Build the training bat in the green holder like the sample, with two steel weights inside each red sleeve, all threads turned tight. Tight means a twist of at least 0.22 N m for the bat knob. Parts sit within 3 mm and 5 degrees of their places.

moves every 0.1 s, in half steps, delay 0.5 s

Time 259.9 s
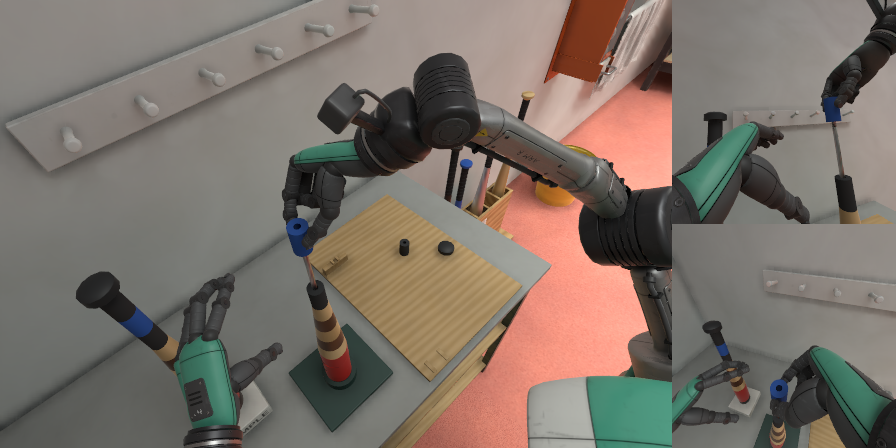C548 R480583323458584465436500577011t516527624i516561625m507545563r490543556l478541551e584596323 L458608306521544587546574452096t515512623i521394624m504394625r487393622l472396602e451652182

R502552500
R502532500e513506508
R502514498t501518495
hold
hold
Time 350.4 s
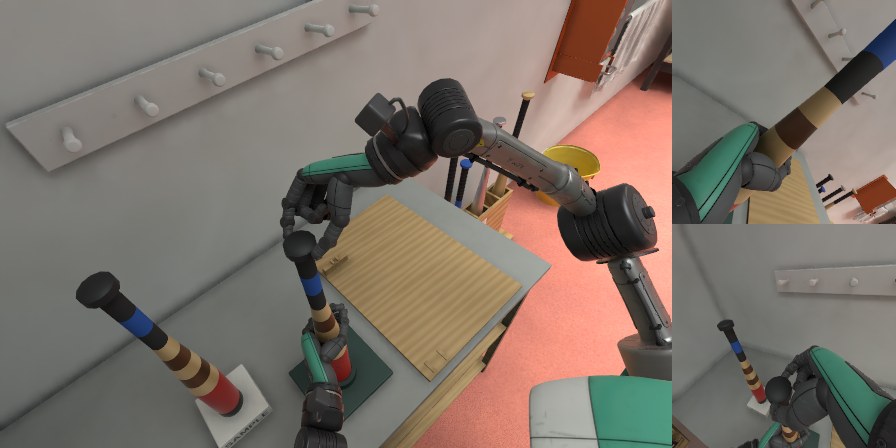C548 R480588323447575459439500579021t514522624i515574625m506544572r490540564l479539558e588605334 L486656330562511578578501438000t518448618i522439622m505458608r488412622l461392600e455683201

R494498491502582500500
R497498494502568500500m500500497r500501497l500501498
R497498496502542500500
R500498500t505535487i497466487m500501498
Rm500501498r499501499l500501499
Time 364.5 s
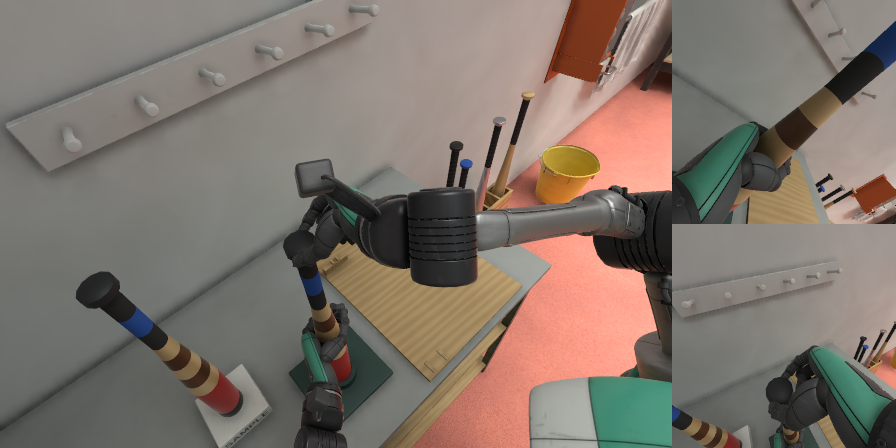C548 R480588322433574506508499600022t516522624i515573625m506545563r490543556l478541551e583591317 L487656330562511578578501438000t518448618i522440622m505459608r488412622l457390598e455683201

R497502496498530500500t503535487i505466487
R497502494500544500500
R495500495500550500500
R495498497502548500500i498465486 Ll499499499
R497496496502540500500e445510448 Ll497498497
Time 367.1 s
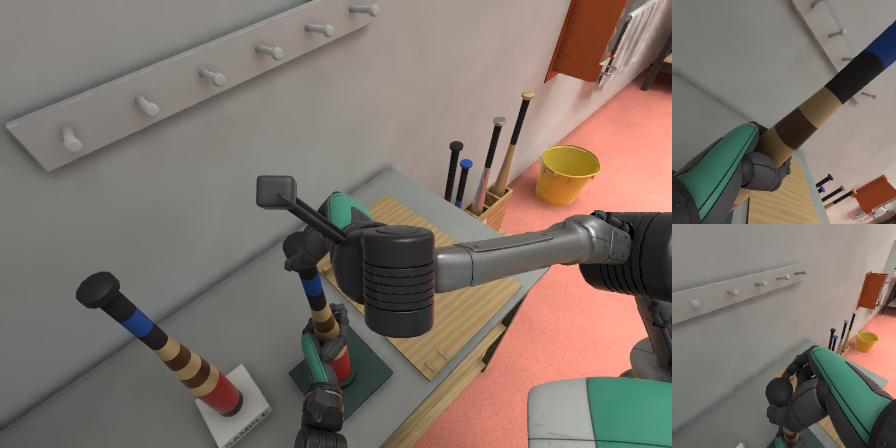C548 R480588322434574512518500598028t516517625i514575625m506545563r490543556l478541551e582592318 L486656330562511578578501438000t518447618i522439622m505458608r488412622l452388595e455684202

R491496508498406502500t500501500
R489498506498418502500m500500501r500500502l500500502
R490498504500434502500
R494500501500460500500
Rl501500501
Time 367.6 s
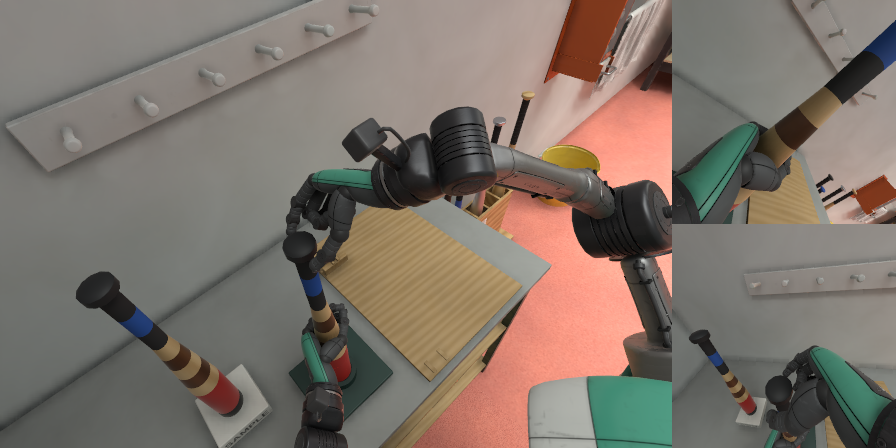C548 R480588322451575456434501575035t515512624i515581625m506543573r490540563l479539557e585608335 L486656330562511578578501438000t518447618i522439622m505458608r488412622l452388595e455684201

hold
hold
hold
hold
hold
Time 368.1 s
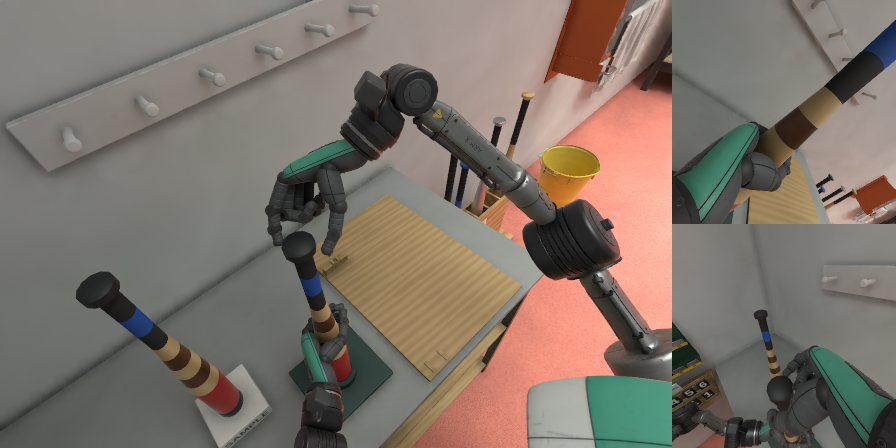C548 R479588323482574435404501528034t515513624i515580625m506543574r490540566l478539559e571611330 L486656330562511578578501438000t518447618i522439622m505458608r488412622l452388595e455684202

hold
Ri500499500
R498500500t500505500i500495500
hold
R498500500i500495500
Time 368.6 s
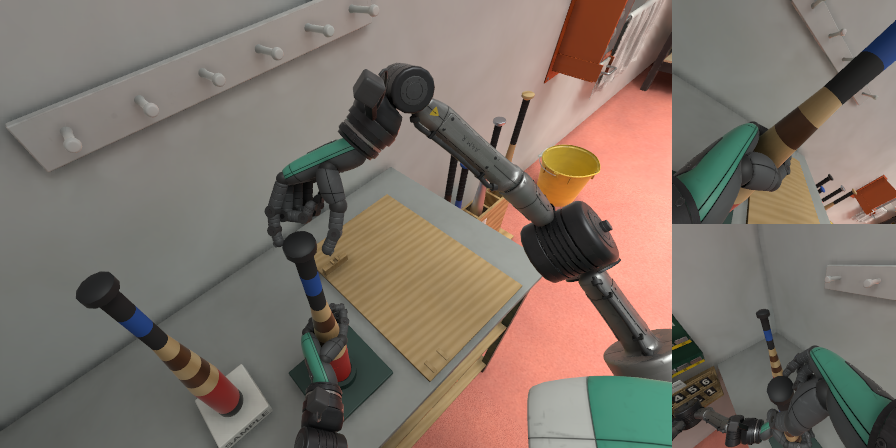C548 R479588323481574436404500528034t515513624i515580625m506543574r490540566l479539560e571611330 L486656330562511578578501438000t518447618i522439622m505458608r488412622l452388595e455684201

Rt500504500i500501500
hold
R500498500500504500500t500503500
R502500500500516500500t500503500
R504500497500530500500t500503500
R506502497500540502500t500504500
R505500495500546502500t500504500i501494500
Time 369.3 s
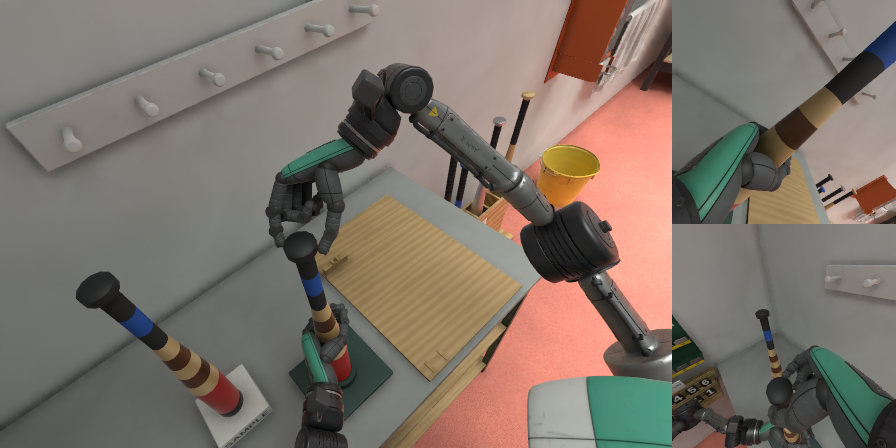C548 R479588323481574436404500528026t515519624i515577625m506543574r490540566l479539560e571611330 L486656330562511578578501438000t518447618i522439622m505458608r488412622l452388595e455684202

R505500495500546500500t501517496i502481497m500500497r500500498l500500498
R503500495500540500500t503529490i504469491r500500497
R502500498500524500500t505533488i504467489m500500497r500500497l501500497
Rt505534487i504465488m500500497r500500497
R498500502m500500497r500500497l501501497
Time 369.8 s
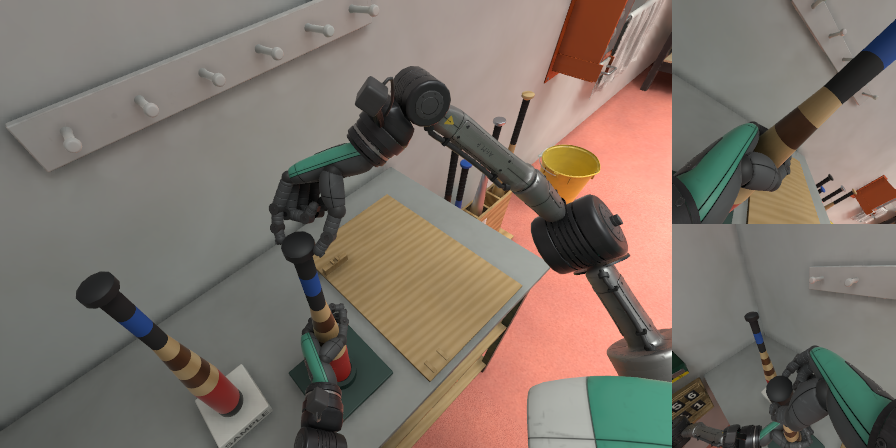C548 R479588323467574442413500549023t515522624i515578625m506543574r490540566l479539560e580611335 L486656330562511578578501438000t518447618i522439622m505458608r488412622l452387595e455683201

Rm500500497r500500497
Rm500500497r500500497l500500498
Rm500500497r500501497l500500498
R500500500500510500500
R500500500500524500500m500500497r500501498l500501498
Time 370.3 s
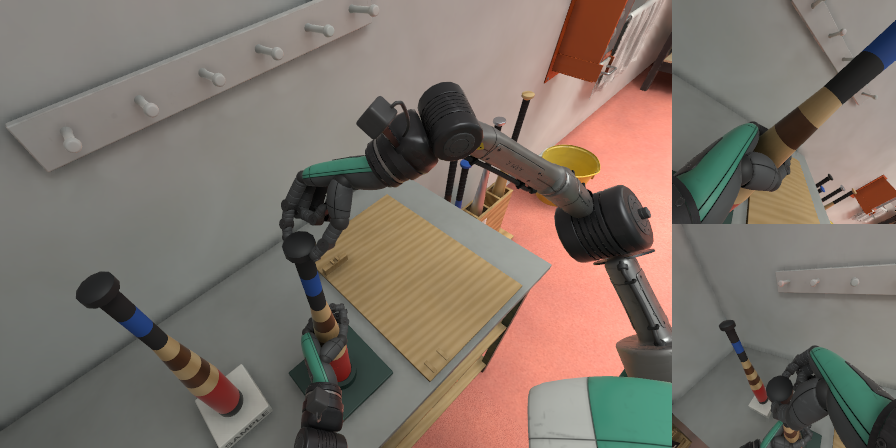C548 R480588323454574451426500567020t514524624i514575625m506544570r490540562l479539556e585609336 L486656330562511578578501438000t518447618i522439622m505458608r488412622l452387594e455683202

R500500498500538498500
R501500496500546498500e517464479
R501500496500548500500m500501499r499501499l500501499
R503500495500544500500
R502500498500534500500
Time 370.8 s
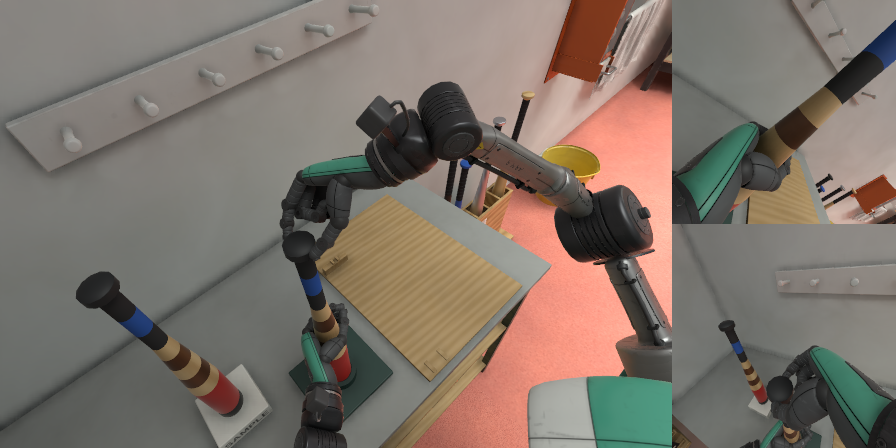C548 R479588323452574452429500570020t514524624i514575625m506544565r490541558l479540553e586608335 L486656330562511578578501438000t518447618i522439622m505458608r488412622l452387594e455683201

Ri506466489r500502499
hold
hold
hold
hold
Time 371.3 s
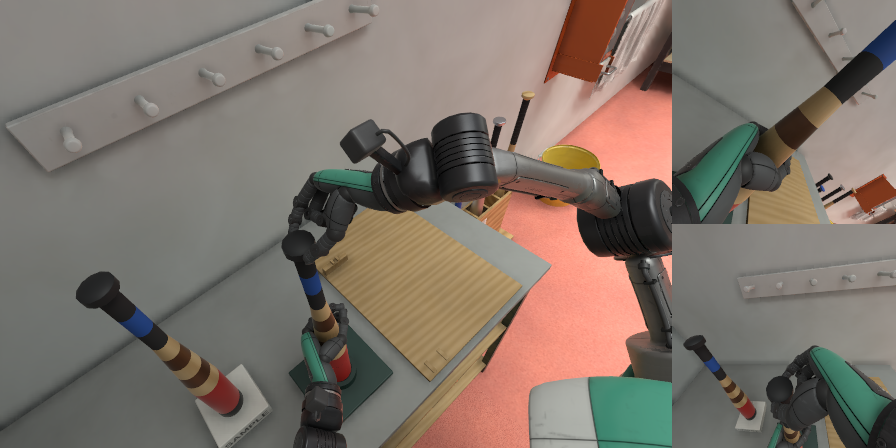C548 R480588322438574473460500592020t514524624i514575625m506545563r490542556l478541551e589600330 L486656330562511577578500437000t518447618i522439622m505458608r488412622l452387594e455683201

R500500498500516500500
R499500496502532500500
R501500494502544500500
R499500494502548500500t505534487
R499500496500548500500
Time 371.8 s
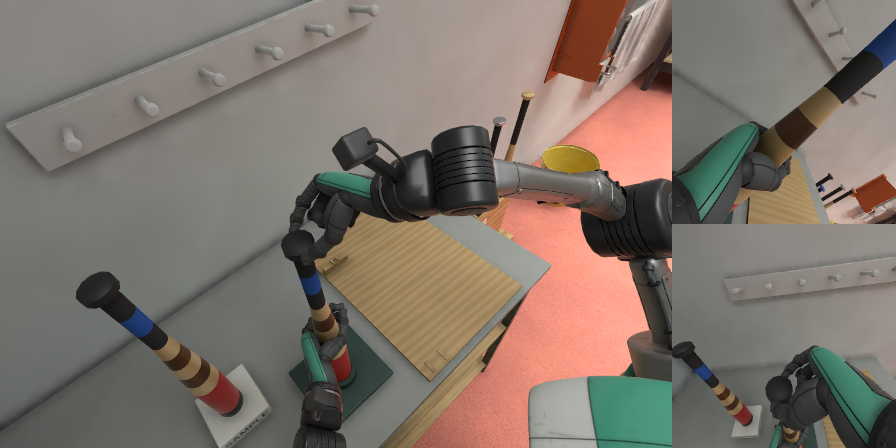C548 R480588322437574476464500593021t514524624i516575625m506545563r490543556l478542551e588600330 L486656330562511577578500437000t518447618i522439622m505458608r488412622l452387594e455683201

R499500496500540500500
R500500498500526500500
Rt506534487
hold
R498500502502500500500
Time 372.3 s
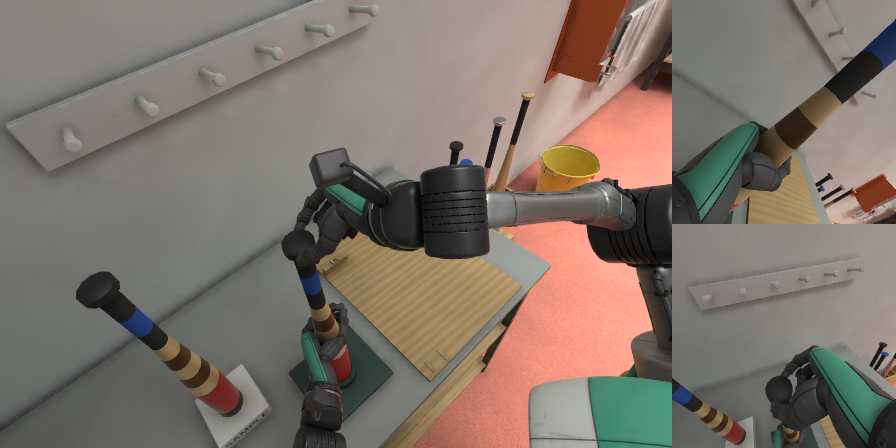C548 R480588322433574498498500600020t514524624i516575625m506545563r490543556l478542551e584594321 L486656330562511577578500437000t518447618i522439622m505458608r488412622l452387594e455683202

hold
hold
hold
Rt507534487
R500500500500504500500
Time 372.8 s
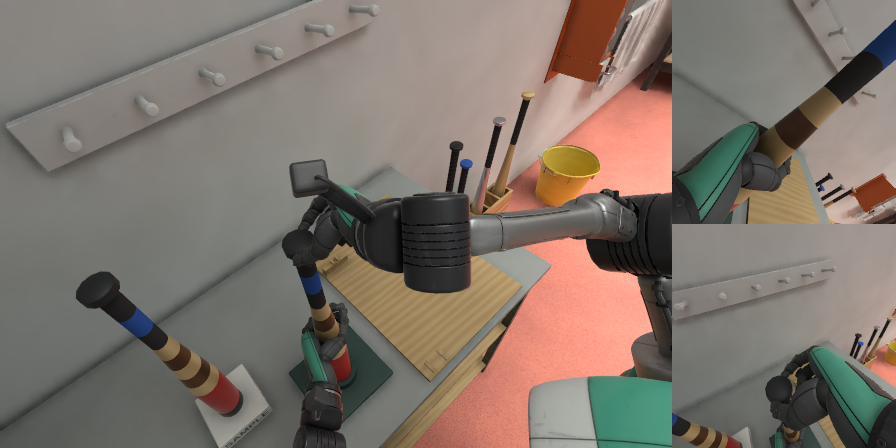C548 R480588322433574506509500600021t514524624i516575625m506545563r490543556l478542551e582592318 L486656330562512577578500437000t518447618i522439622m505458608r488412622l452387594e455683202

R500500500500516500500
R498500498500532500500
R495500495502544498500
R495500495502550498500
R495500497500548500500
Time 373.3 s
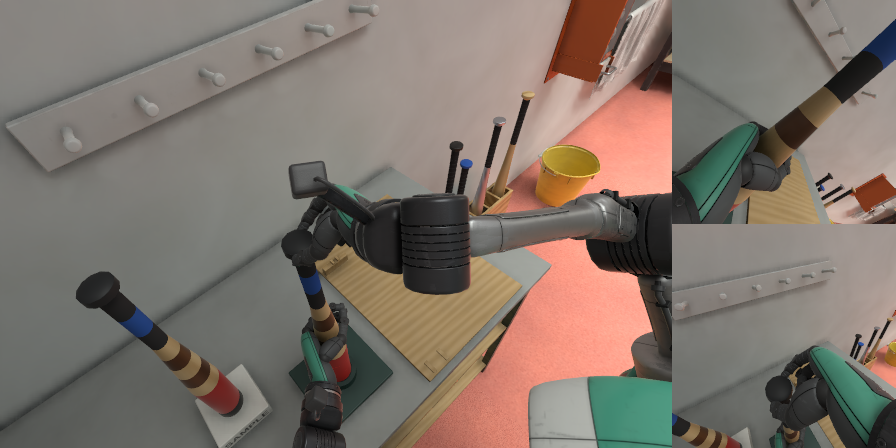C548 R480588322433574506510500600021t516524624i517575625m506545563r490543556l478542551e581592317 L486656330562512577578500437000t518447618i522439622m505458608r488412622l452387594e455683201

R496500499500540500500
R498500500500524500500
hold
hold
hold
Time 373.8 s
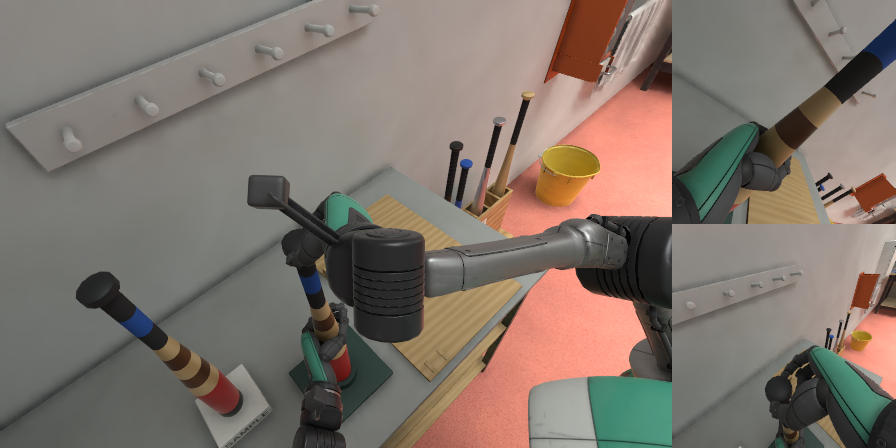C548 R479588321439574529543500590021t515524624i517574625m506545563r490543556l478542551e571590305 L486656330563512577578500437000t518447618i522439622m505458608r488412622l452387594e455683202

hold
hold
Rt504518495i501483496
R500500502500494500500t500501500i500499500
R503500504500474500500t500499500i500501500
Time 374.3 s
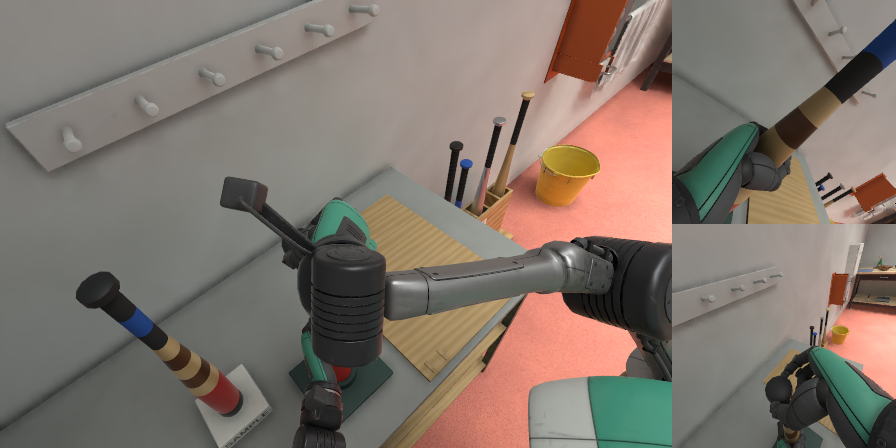C548 R479588321442574535552500585021t515524624i517574625m506545563r490543556l478542551e567590301 L486656330563512577578500437000t518447618i522439622m505458608r488412622l452387594e455683202

R503500508500452498500t500499500i500502500
R506500511500430498500i500503500
R504502512498414500500t501500500i500503500
R502500512498402500500t501493500i500506500m500499504r500498504l500499503
R500500512500396500500t499492499i499504500m500498507r500499503
R496498511500392500500t499494500i499501500m500498507r500498506l501498506
R493498509498392500500t499499500m500500506r500500504
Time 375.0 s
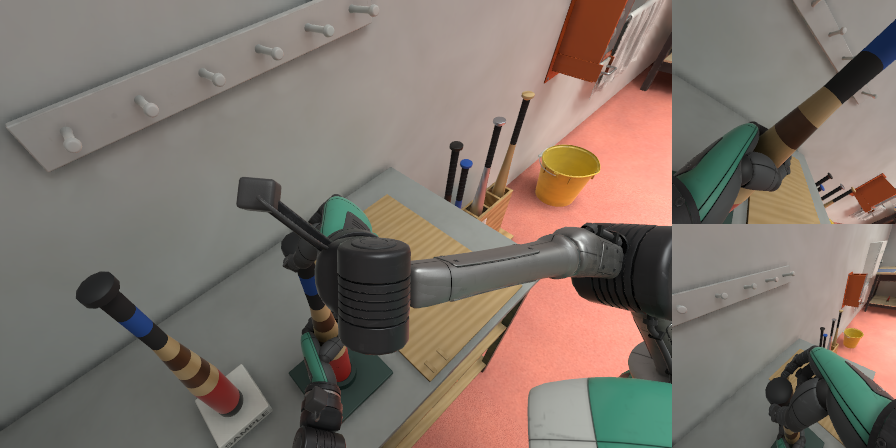C548 R479588322437574522532500595026t515519624i516576625m506545563r490543556l478542551e577590312 L487656330562512577578500437000t518447618i522439622m505458608r488412622l452387594e455683201

R491496510498396502500m500501504r500500504l500500503
R491496508498404502500t500502500m500501503r500500502l500500502
R491498506500418502500r500500502l500500502
R490498504500434502500
R494500501500460502500r500499501
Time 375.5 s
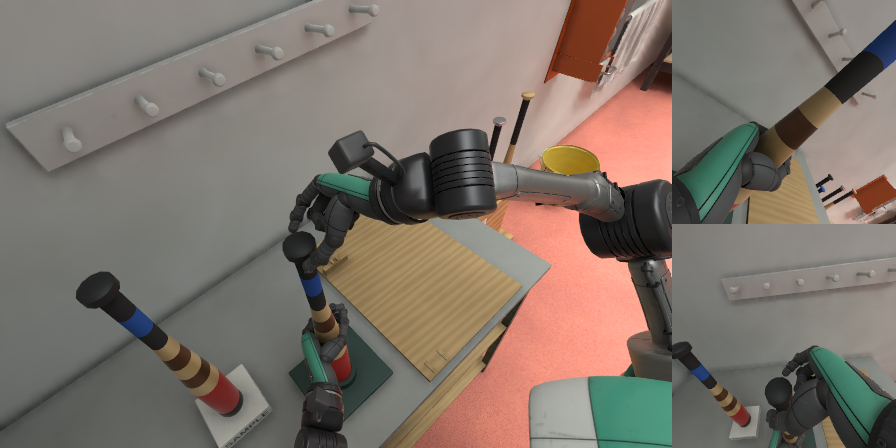C548 R479588323443575466449500586035t515511624i515581625m506542570r490541561l479539556e586605333 L486656330562511578578501438000t518447618i522439622m505458608r488412622l452387594e455683201

Rr500499501
hold
hold
Rr500500501
hold
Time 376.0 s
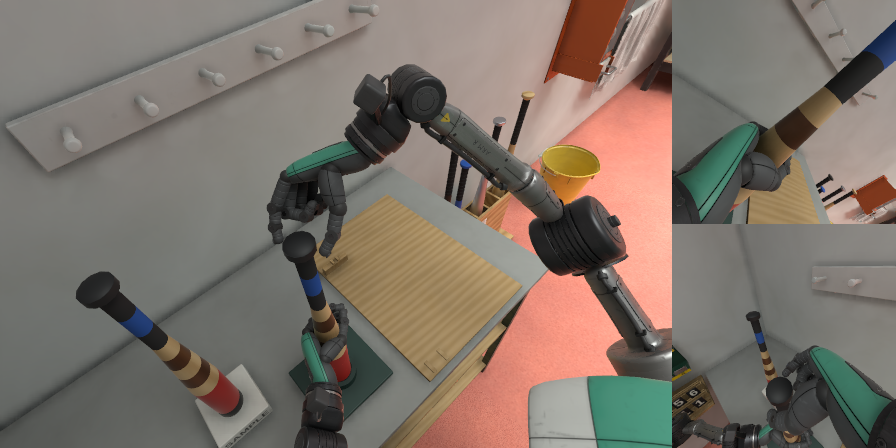C548 R479588323480574436405500531034t515513624i515580625m506543574r490541565l478539559e571610330 L486656330562511578578501438000t518447618i522439622m505458608r488412622l452387594e455683201

Rt500505500i499495500
hold
Ri500495500
Rt500504500i500494500
Rt500504500i500498500
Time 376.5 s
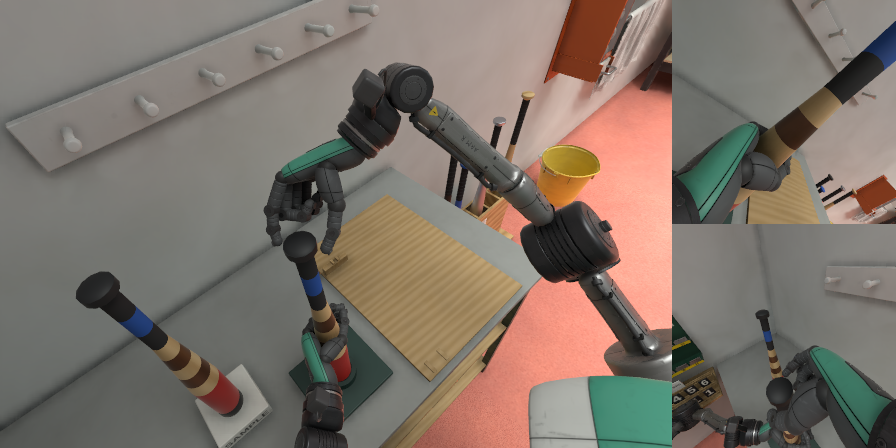C548 R479588323481574436404500528034t515513624i515580625m506543574r490540566l478539559e571610330 L486656330562511578578501438000t518447618i522439622m505458608r488412622l452387594e455683201

Rt500504500i501500500
R500498500500508500500t500506499i501491498r500500499
R502500498500520500500t502518496i503477495m500500498r500500497l501500498
R504500497500530500500t503530491i505466489m500500497
R506500497500534500500t504533489i505465487m500500497r500500497l501500497
R504500497500526500500t504534488i502465486m500500497r500500497
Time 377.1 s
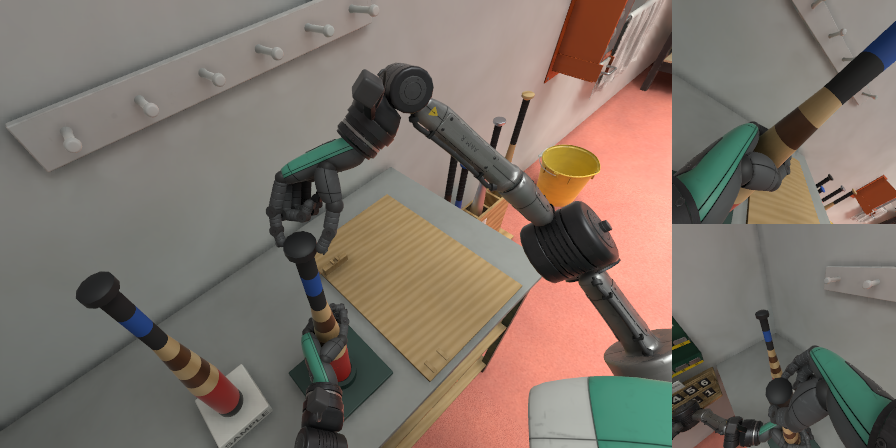C548 R479588323481574436404500528025t515519624i515575626m506543574r490540566l478539559e571610330 L486656330562511578578501438000t518447618i522439622m505458608r488412622l452387594e456683201

R502500498500514500500m500500497r500500497l500500498
R498500500t506533489m500500497r500500497l500500498
Rm500500497r500500497l500501498
hold
Rt506533489i499464486m500500497r500501498l500501498
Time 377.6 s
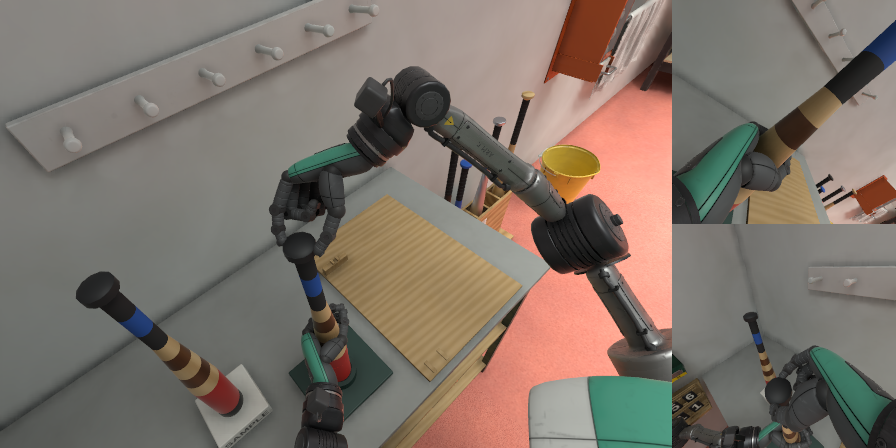C548 R479588323468574441412500547021t513522624i517572625m506543571r490540563l479539556e579611334 L487656330562511578578501438000t518447618i522439622m505458608r488412622l452387594e456683201

R502498498501510504500e519494505
R502498498500524502500
R504502497500534500500t508534488i506466487m500501498r499501498l500501499
R502502498500536500500
R502502498500524500500
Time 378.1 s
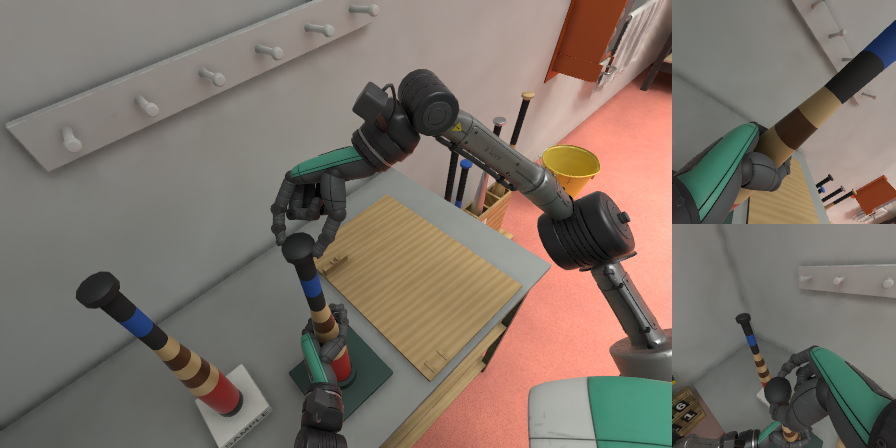C548 R479588323467575442414501550021t515522624i521572626m506544566r490540559l479540553e579610334 L486656330562511578578501438000t518447618i522439622m505458608r488412622l452387594e455683201

R500498498500512500500i500464486m500501500r500502499l500500499
hold
hold
hold
R502500498500514502500t508533488
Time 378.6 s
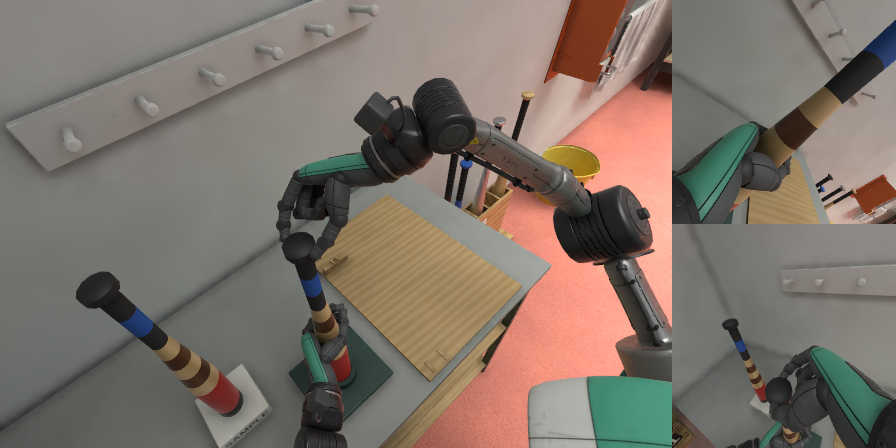C548 R479588323454574451427500568021t516522624i521573626m506545563r490542556l478542551e585608335 L486656330562511578578501438000t518447618i522439622m505458608r488412622l452387594e455683201

R502500498500528502500
R504500497502534500500
R502500498502534500500
R500500498500522500500
R500498500500510500500t508533488i501463485
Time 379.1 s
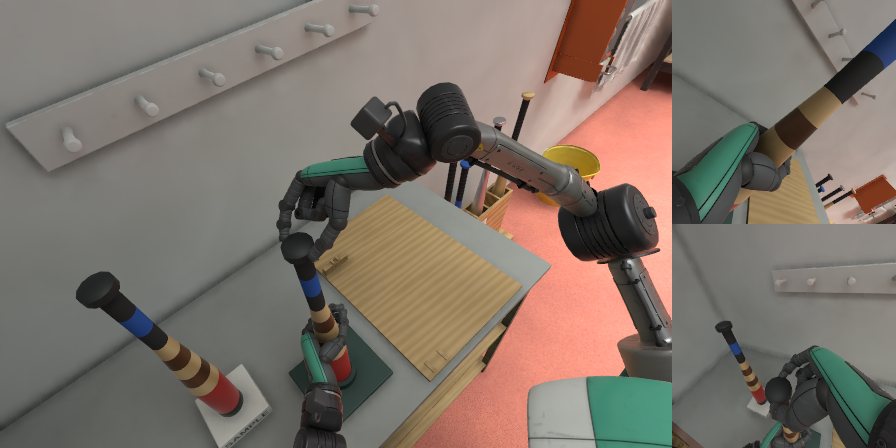C548 R479588323453574452429501570022t515522624i520573626m506545563r490543555l478542551e586607335 L486656330562511578578501438000t518447618i522439622m505458608r488412622l452387594e455683201

hold
R500500500
Rt509533488i504465486
hold
hold
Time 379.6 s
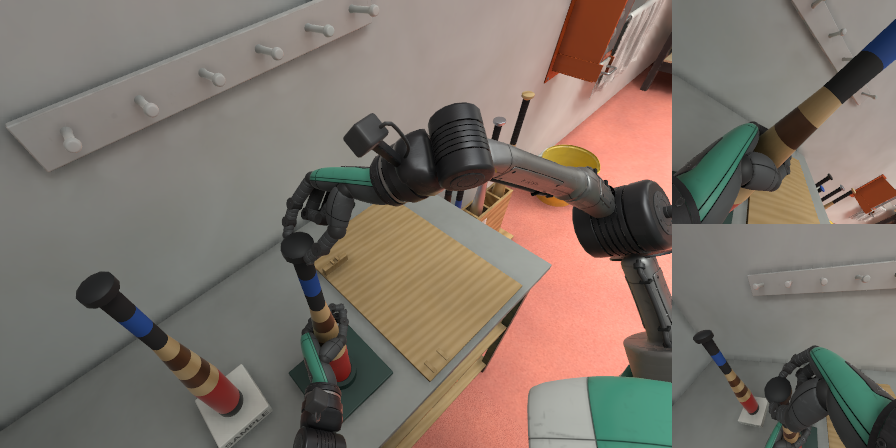C548 R479588322443574464447500585022t516522624i519573626m506545563r490543555l478542551e588603332 L486656330562511578578501437000t518447618i522439622m505458608r488412622l452387594e455683201

Ri499463485
hold
hold
R500500500500510500500t508534488i504465487
R500502498500524500500
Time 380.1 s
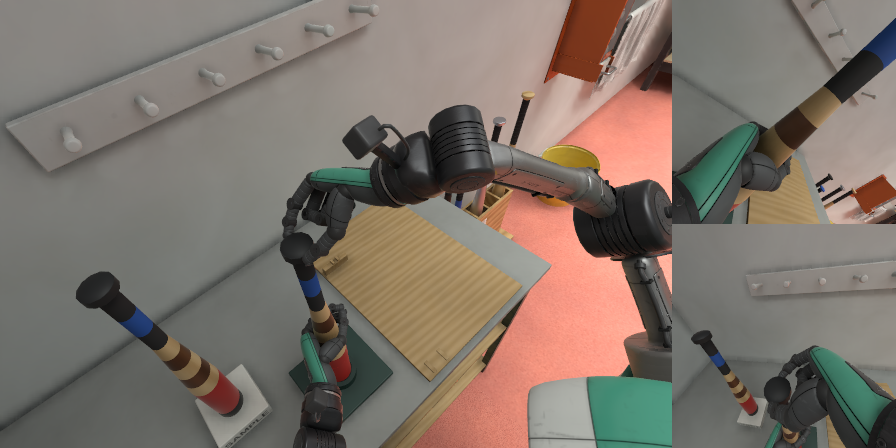C548 R479588323443574465447500585022t519522624i523572626m506545563r490543555l478542551e588603332 L486656330562511578578501438000t518447618i522439622m505458608r488412622l452387594e455683201

R501500496500534500500
R501500494500536500500
R499500496500526500500
hold
R500500502498506498500
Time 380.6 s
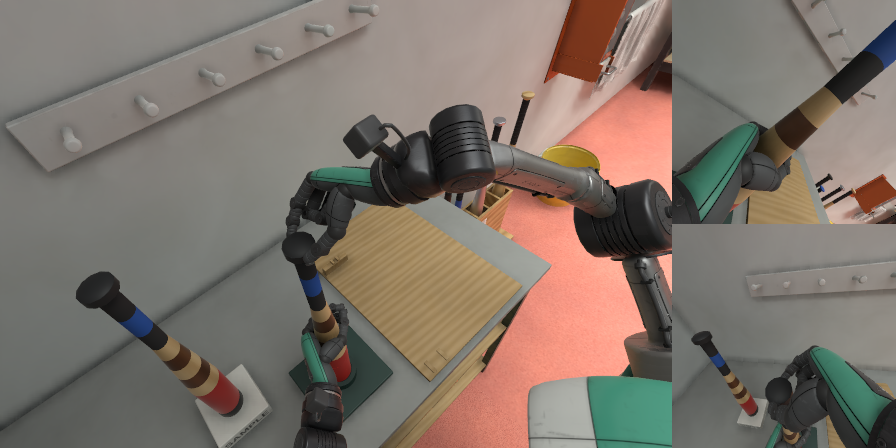C548 R479588323442574467451499587022t517522624i517572626m506545563r490543555l478542551e589602332 L486656330562511578578501437000t518447618i522439622m505458608r488412622l452387594e455683201

hold
hold
R500500498500514500500
R499500496500528500500
R499502494500536500500
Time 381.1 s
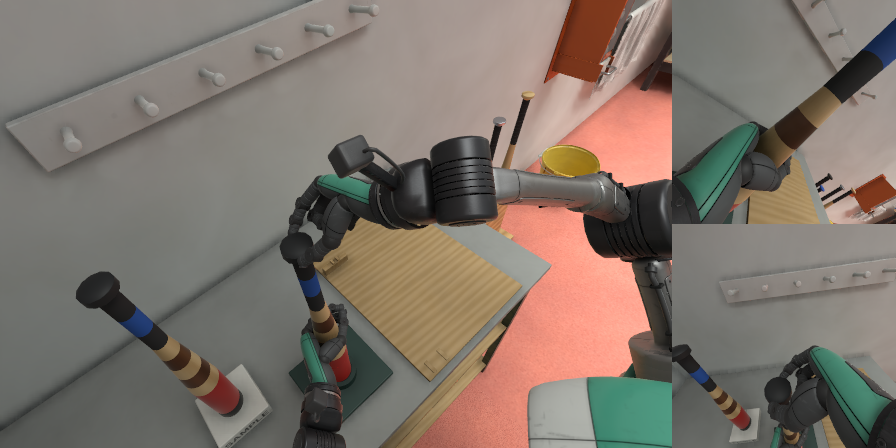C548 R479588322436574480469499595022t517522624i518572626m506545563r490543555l478542551e588599328 L486656330562511577578500437000t518447618i522439622m505458608r488412622l452387594e455683201

R499500494500534500500
R500500498500522500500
hold
hold
hold
